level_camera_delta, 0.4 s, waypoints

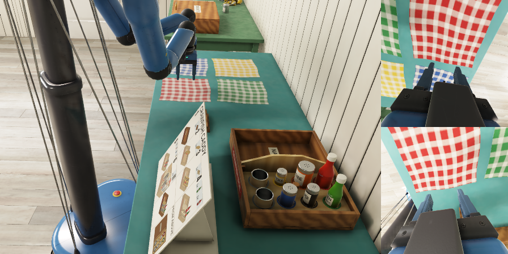R 4 681 1407, 1 100 0, 100 -1 1, 63. L 4 679 1591, 0 100 0, -100 0 -1, 50. Base. Camera 799, 2 57 82, 100 -4 0

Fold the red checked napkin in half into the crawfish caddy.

R500558500500500500500 L500558501500500500500 B500500500
